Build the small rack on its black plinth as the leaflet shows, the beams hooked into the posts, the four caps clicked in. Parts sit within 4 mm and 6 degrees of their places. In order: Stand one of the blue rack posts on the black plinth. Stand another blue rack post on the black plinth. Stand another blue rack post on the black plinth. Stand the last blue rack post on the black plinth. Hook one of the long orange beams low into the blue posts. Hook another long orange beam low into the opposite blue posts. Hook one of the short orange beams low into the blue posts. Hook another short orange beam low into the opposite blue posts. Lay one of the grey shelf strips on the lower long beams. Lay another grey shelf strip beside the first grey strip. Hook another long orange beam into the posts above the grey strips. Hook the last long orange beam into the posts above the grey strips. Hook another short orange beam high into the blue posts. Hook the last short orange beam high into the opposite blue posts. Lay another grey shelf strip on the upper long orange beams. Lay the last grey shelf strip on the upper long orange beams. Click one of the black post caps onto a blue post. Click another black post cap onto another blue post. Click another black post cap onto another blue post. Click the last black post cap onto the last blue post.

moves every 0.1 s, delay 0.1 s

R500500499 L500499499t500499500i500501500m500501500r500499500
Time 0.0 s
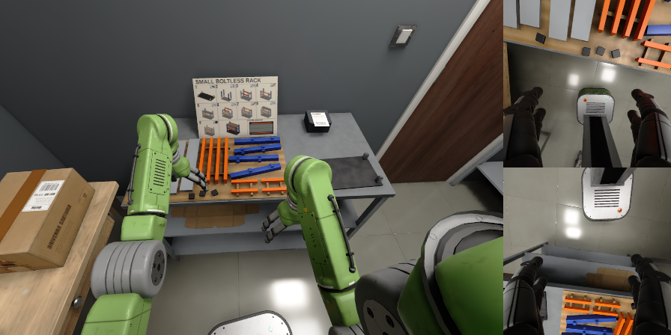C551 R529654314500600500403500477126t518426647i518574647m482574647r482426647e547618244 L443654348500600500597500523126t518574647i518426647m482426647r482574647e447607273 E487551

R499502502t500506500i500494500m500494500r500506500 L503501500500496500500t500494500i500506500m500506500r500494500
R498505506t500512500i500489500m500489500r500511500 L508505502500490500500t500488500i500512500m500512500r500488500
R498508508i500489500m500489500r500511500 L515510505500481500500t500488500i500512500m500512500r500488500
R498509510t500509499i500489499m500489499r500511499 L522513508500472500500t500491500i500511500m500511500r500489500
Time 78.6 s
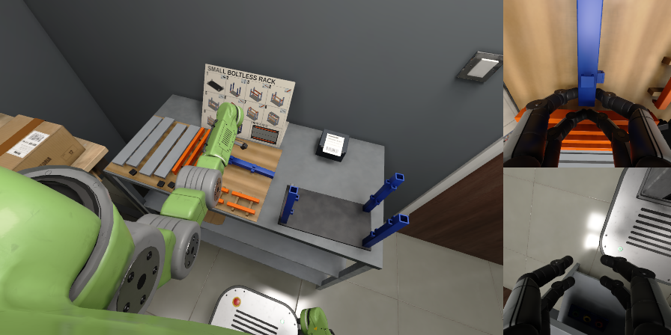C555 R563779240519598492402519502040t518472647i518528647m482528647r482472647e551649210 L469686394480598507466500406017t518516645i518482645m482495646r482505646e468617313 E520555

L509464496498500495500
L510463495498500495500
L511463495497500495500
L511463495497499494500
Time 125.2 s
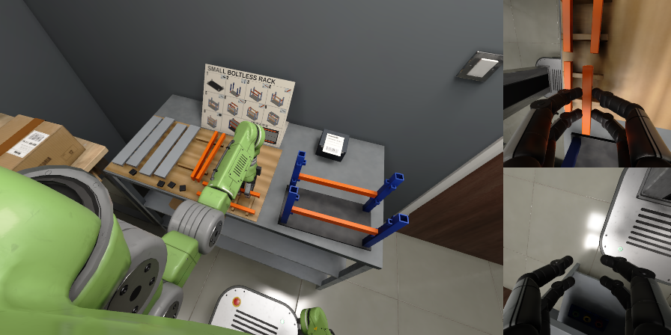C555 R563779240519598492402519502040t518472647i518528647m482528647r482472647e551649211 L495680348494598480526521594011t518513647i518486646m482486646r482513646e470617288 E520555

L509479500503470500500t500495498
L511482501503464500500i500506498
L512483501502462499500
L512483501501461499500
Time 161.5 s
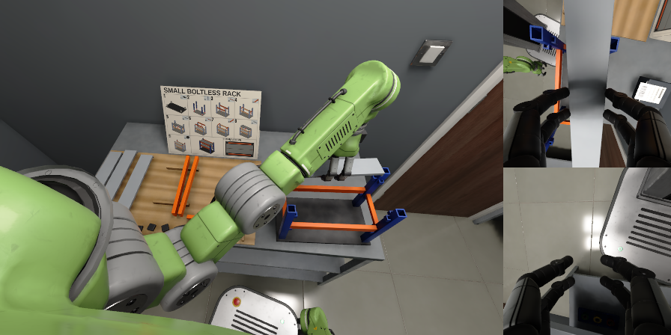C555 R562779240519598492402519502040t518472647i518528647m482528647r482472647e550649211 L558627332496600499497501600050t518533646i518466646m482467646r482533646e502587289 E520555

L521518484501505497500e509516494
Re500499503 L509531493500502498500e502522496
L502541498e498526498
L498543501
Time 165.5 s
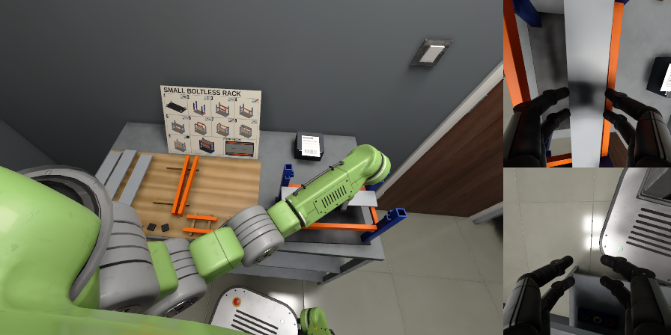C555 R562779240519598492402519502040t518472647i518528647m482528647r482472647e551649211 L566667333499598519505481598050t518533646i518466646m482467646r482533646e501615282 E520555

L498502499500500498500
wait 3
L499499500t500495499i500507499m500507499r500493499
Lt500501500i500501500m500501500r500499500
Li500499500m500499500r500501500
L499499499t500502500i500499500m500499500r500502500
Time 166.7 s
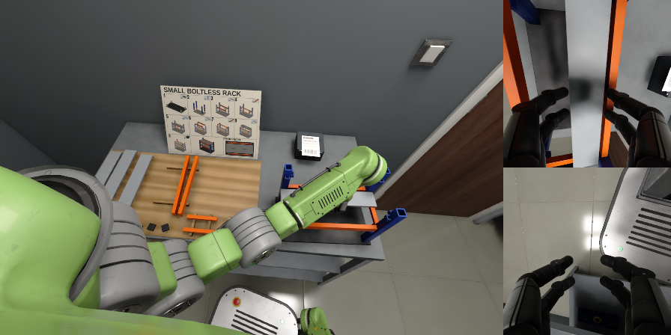C555 R563779240519598492402519502040t518472647i518528647m482528647r482472647e551649211 L566668333501598519505481598057t518537646i518463646m482464646r482536646e500616282 E520555

hold
Lm500499500
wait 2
L499492499
L499482499
L499470496
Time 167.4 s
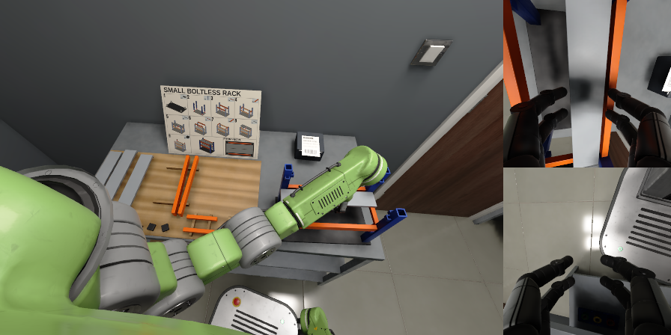C555 R562779240519598492402519502040t518472647i518528647m482528647r482472647e551649210 L566665333501598519505481598060t518538646i518462646m482462646r482538646e500614282 E520555

L498461493
L498451491
L498446491
L495447494499499500500
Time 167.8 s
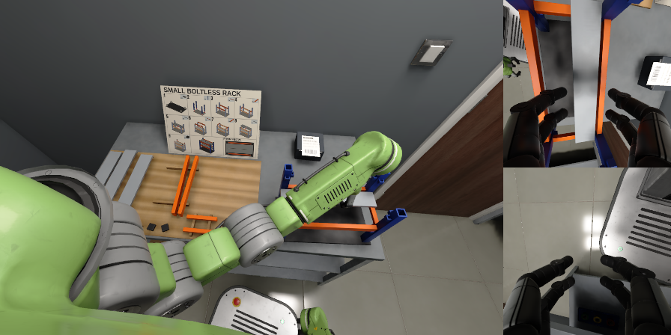C555 R563779240519598492402519502040t518472647i518528647m482528647r482472647e551649210 L566647330501598519505481598060t518538646i518462646m482462646r482538646e501605281 E520555

L489454499499497501500
L478470513499493501500
L466485525498490501500
L455495534497488502500
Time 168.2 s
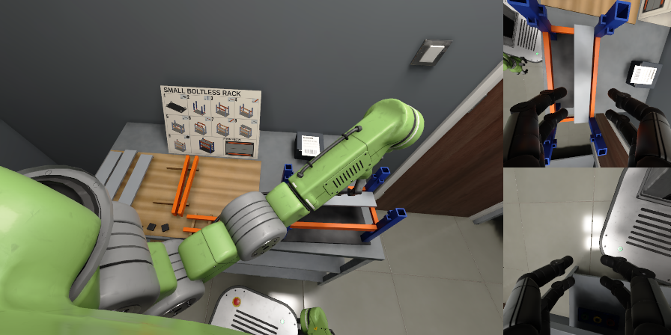C555 R562779240519598492402519502040t518472647i518528647m482528647r482472647e550649211 L559631333500598518498482598060t518538646i518462646m482462646r482538646e497597284 E520555

L449499537497486502500
L446502535497486501500e477495513
L444503532497486501500
L443504529497487501500
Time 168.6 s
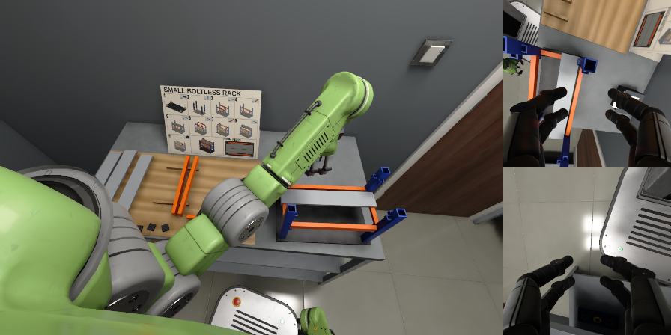C555 R563779240519598492402519502040t518472647i518528647m482528647r482472647e551649211 L537632348496599512478487597060t518538646i518462646m482462646r482538646e488596289 E520555

L441506526497487502500
L440506523497487502500
L439508520497487501500
L439509517497487500500
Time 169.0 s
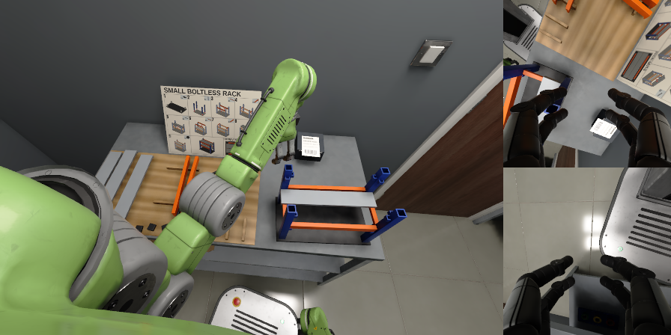C555 R563779240519598492402519502040t518472647i518528647m482528647r482472647e551649211 L512634359493600506460491591060t518538646i518462646m482462646r482538646e478597293 E520555

L438510514497488500500
L437511511497488501500
L438511509497488501500
L438512506498487500500
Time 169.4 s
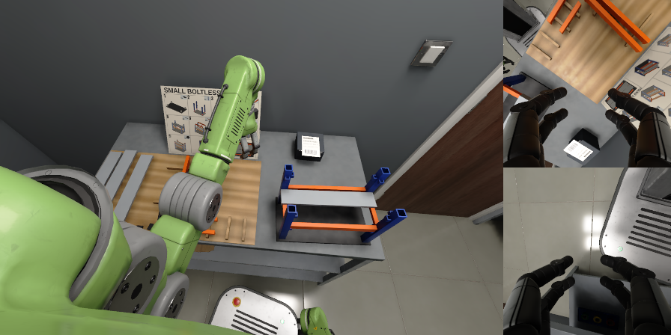C555 R563779240519598492402519502040t518472647i518528647m482528647r482472647e551649211 L485639365493600500443496582060t518538646i518462646m482462646r482538646e468599295 E520555

L437513503498487500500
L437514500498488499500
L438515497499488499500
L438516495499487500500
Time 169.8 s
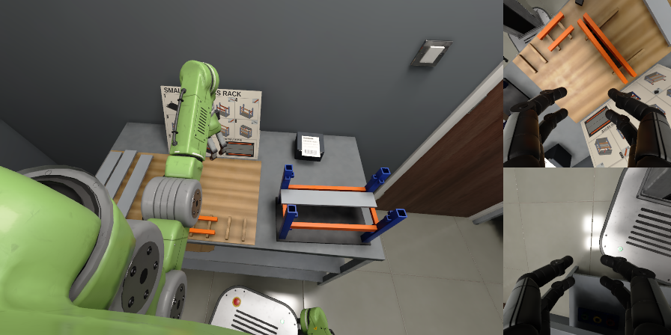C555 R563779240519598492402519502040t518472647i518528647m482528647r482472647e551649211 L457645366495600495429500570060t518538646i518462646m482462646r482538646e457603295 E520555

L438516493499487500500
L439516491500487499500
L440516489501486499500
L440517487501486500500
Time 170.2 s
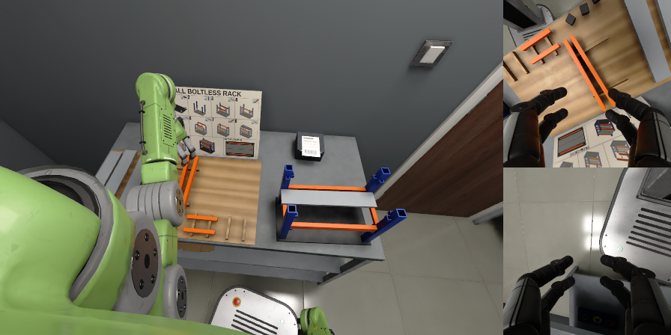C555 R563779240519598492402519502040t518472647i518528647m482528647r482472647e551649211 L430653363499600493416503554060t518538646i518462646m482462646r482538646e448607294 E520555

L440517485501486500500
L441517483502486500500
L442517482502486501500
L443517480503485502500
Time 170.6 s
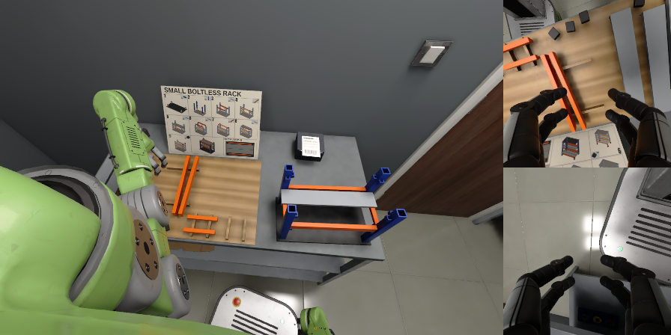C555 R563779240519598492402519502040t518472647i518528647m482528647r482472647e551649211 L404661357502600495406503535060t518538646i518462646m482462646r482538646e438612293 E520555

L446515480503485502500e479506494
L452513482503487502500
L460513485503489502500
L474516493502492501500
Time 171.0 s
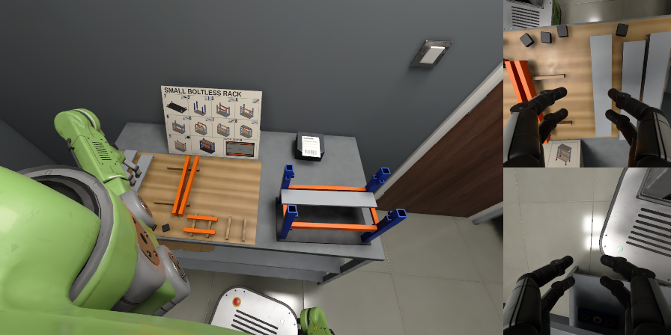C555 R563779240519598492402519502040t518472647i518528647m482528647r482472647e551649211 L382668349501600499401501515060t518538646i518462646m482462646r482538646e429615291 E520555

L487518502501496501500
L496516507
L501512507
L502506504
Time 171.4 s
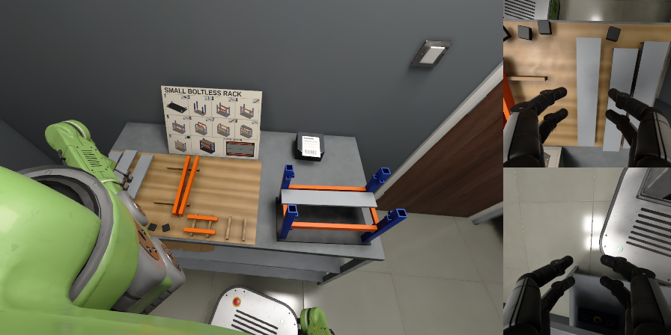C555 R563779240519598492402519502040t518472647i518528647m482528647r482472647e552649211 L376676350501600500400501509060t518538646i518462646m482462646r482538646e427617293 E520555

hold
hold
hold
hold
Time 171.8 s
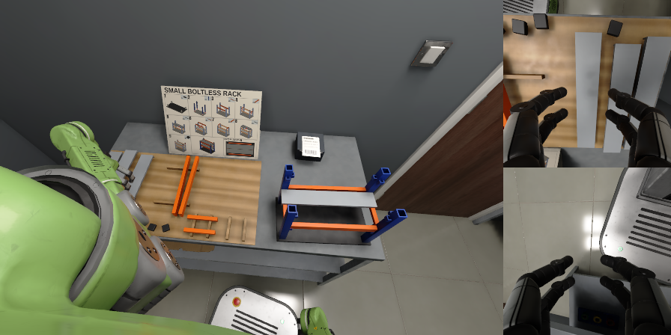C555 R563779240519598492402519502040t518472647i518528647m482528647r482472647e551649211 L376677351500600500400500509060t518538646i518462646m482462646r482538646e427617293 E520555

L501499499
L502499498
hold
hold
hold
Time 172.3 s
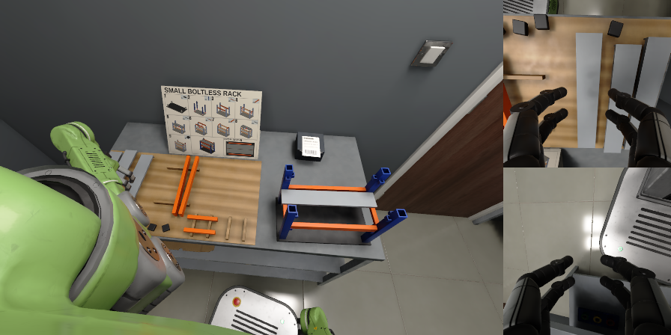C555 R563779240519598492402519502040t518472647i518528647m482528647r482472647e551649211 L376677350500600500400500509060t518538646i518462646m482462646r482538646e427618293 E520555

hold
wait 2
L501503503
L502509508500499500500
L502515512
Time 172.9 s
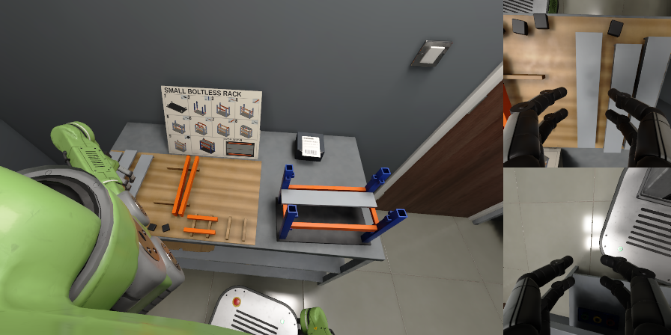C555 R563779240519598492402519502040t518472647i518528647m482528647r482472647e551649211 L376678352500600500400500509060t518538646i518462646m482462646r482538646e426618294 E520555

L501518515
L502519516
L502518515501500501500
L501516511
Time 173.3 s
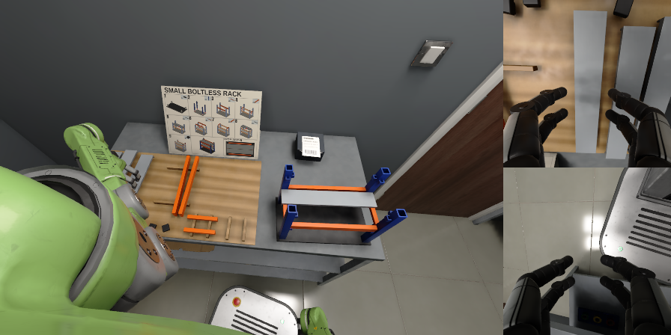C555 R563779240519598492402519502040t518472647i518528647m482528647r482472647e551649211 L377686358501600499400501508060t518538646i518462646m482462646r482538646e425618299 E520555

L501514508
L501513504
L501513501
L501511499
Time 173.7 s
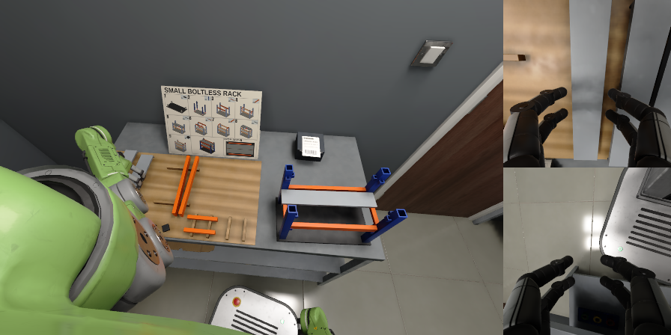C555 R563779240519598492402519502040t518472647i518528647m482528647r482472647e551649211 L377693362500600500400500508060t518538646i518462646m482462646r482538646e423619302 E520555

L501508499
L500504499
hold
hold
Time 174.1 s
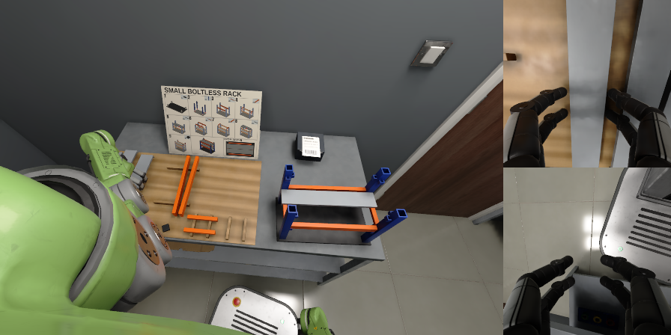C555 R563779240519598492402519502040t518472647i518528647m482528647r482472647e551649211 L377697362500600500400500508060t518538646i518462646m482462646r482538646e423619302 E520555

hold
Lt500494500i500506500m500506500r500495500
Lt500489500i500511500m500511500r500489500
Lt500497500i500505500m500505500r500495500
Lt500495499i500509499m500509499r500491499
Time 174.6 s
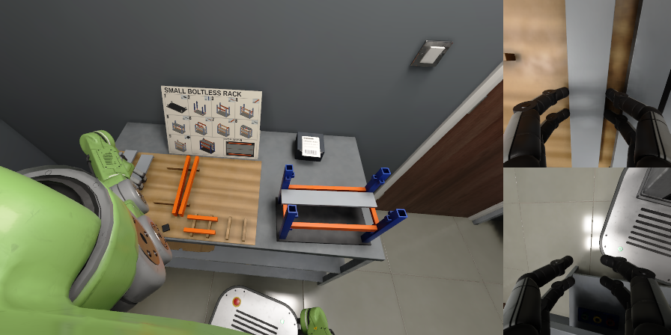C555 R563779240519598492402519502040t518472647i518528647m482528647r482472647e551649211 L377696362500600500400500508051t518534647i518467647m482467647r482534646e423619302 E520555

Lt500492498i500513497m500513497r500487497
hold
L501496499
L501490498
L500481499
L500475498
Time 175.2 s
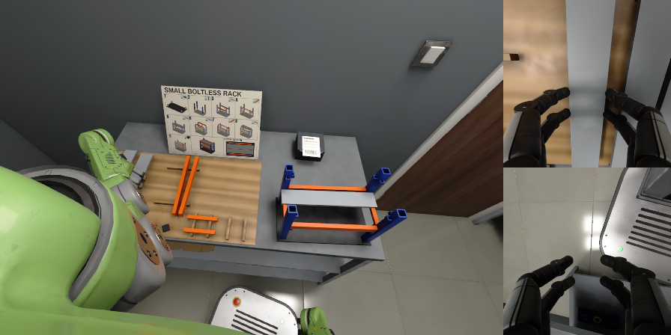C555 R563779240519598492402519502040t518472647i518528647m482528647r482472647e552649211 L377693362500600500400500508051t518534646i518467646m482467646r482533646e424619301 E520555

L504470500
L511466501500502500500
L523467505499505500500
L538474508499508499500
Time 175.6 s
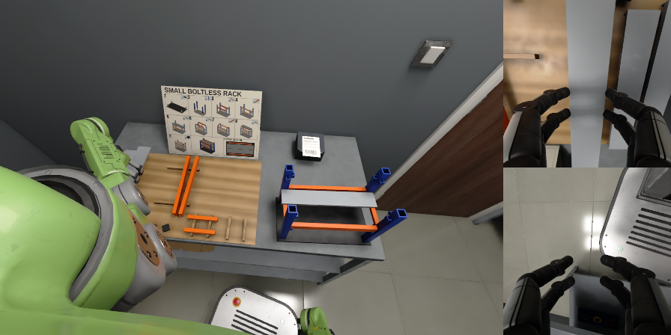C555 R563779240519598492402519502040t518472647i518528647m482528647r482472647e552649211 L382680363499600500401499512051t518534646i518467646m482467646r482533646e428617300 E520555

L548479511499510499500
L553481511498511500500
L554481509498511500500
L554481508499511499500
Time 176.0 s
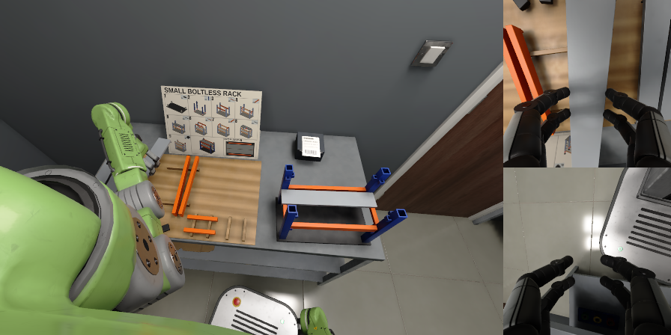C555 R563779240519598492402519502040t518472647i518528647m482528647r482472647e551649211 L403671368499600499404499527051t518534646i518467646m482467646r482533646e438616299 E520555

L553480507499511499500
L554479505499512500500
L554479504499512500500
L555480503499512500500
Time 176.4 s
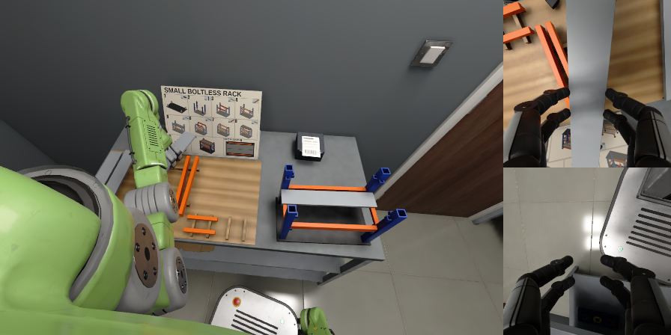C555 R563779240519598492402519502040t518472647i518528647m482528647r482472647e551649211 L426663371498600498410499543051t518534646i518467646m482467646r482533646e447614298 E520555

L555480502500512499500
L554480501500512499500
L553480499500512500500
L554480497499512500500
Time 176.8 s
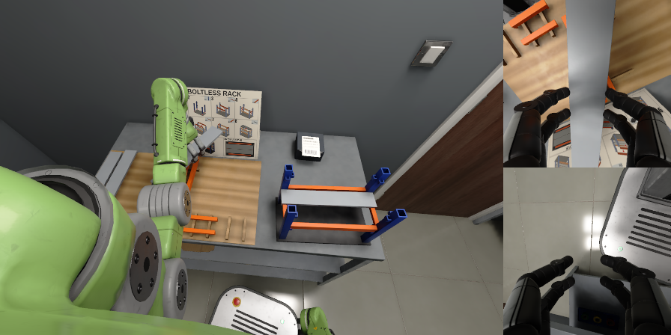C555 R563779240519598492402519502040t518472647i518528647m482528647r482472647e551649211 L449655372498600499419499559051t518534646i518467646m482467646r482533646e455611297 E520555

L554480496500512500500
L554481495500512500500
L554482493500512500500
L553481492500512499500
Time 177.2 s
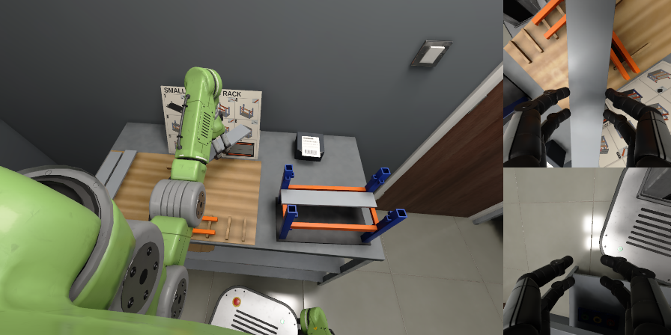C555 R563779240519598492402519502040t518472647i518528647m482528647r482472647e551649211 L473647370496600499431498572051t518534646i518467646m482467646r482533646e464606297 E520555

L552482489500512499500
L552483488500512499500
L552484487500512499500
L552485485500512499500
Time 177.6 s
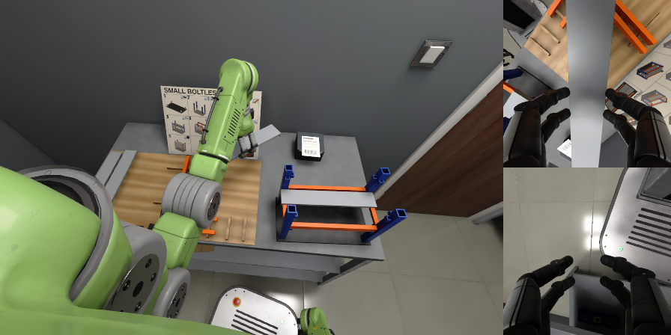C555 R563779240519598492402519502040t518472647i518528647m482528647r482472647e551649211 L496640365497600500446498584051t518534646i518467646m482467646r482533646e473601296 E520555

L551485483501512500500
L551486481501512499500
L550487479500512499500
L549488477500512499500e520488495
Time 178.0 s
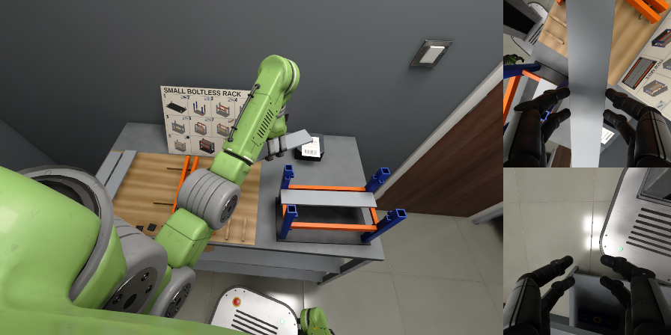C555 R563779240519598492402519502040t518472647i518528647m482528647r482472647e551649211 L519634358497600501462498592051t518534646i518467646m482467646r482533646e482597295 E520555

L548488475500512499500
L548489473500512499500
L547490471499511498500
L546491469499511498500
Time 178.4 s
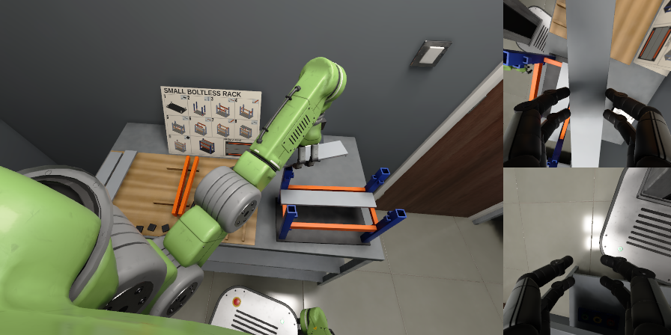C555 R563780240519598492402519502040t518472647i518528647m482528647r482472647e551649212 L540630346498600501479498598051t518534646i518467646m482467646r482533646e491593292 E520555

L544492468500512499500
L543493466500512499500e521490490
Re500502498 L540494466499510498500e519490490
L533496470499509498500
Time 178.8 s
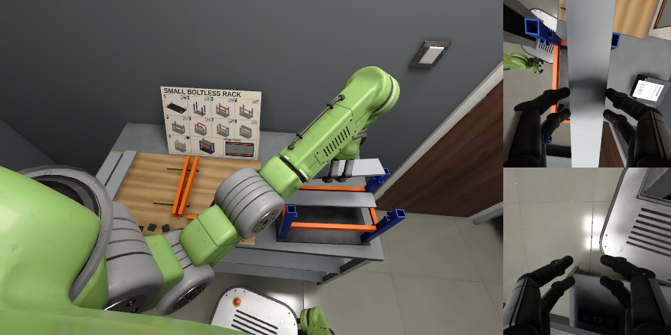C555 R562780240519598492402519502040t518472647i518528647m482528647r482472647e550649212 L559628332499600501496499600051t518534646i518467646m482467646r482533646e500589288 E520555

L524507477499507499500
L513522486500504499500
L504536494500502499500
L499542499
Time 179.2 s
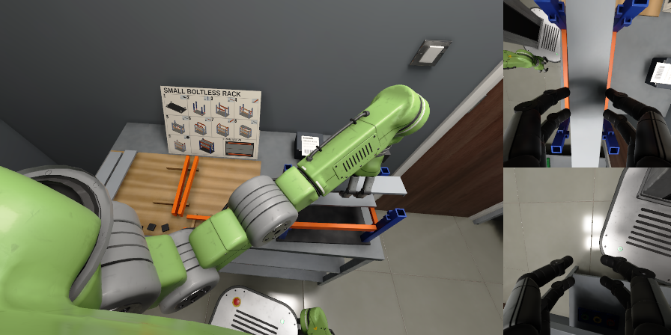C555 R562779240519598492402519502040t518472647i518528647m482528647r482472647e550649211 L567636325499600500504500600051t518534646i518467646m482467646r482533646e504595286 E520555

L498542500
L497540498
L497536495
L497530492
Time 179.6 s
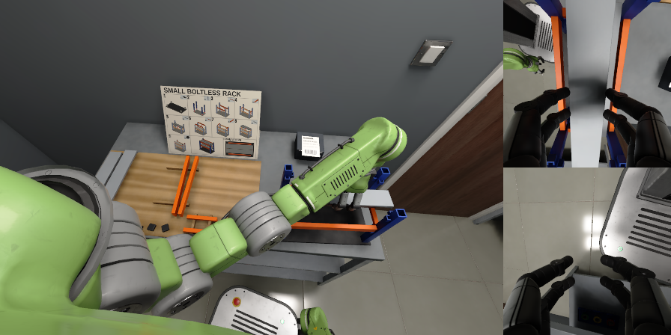C555 R562779240519598492402519502040t518472647i518528647m482528647r482472647e550649211 L567654324499600500504500600051t518534646i518467646m482467646r482533646e503607284 E520555

L498523491
L498515492
L498508494
hold
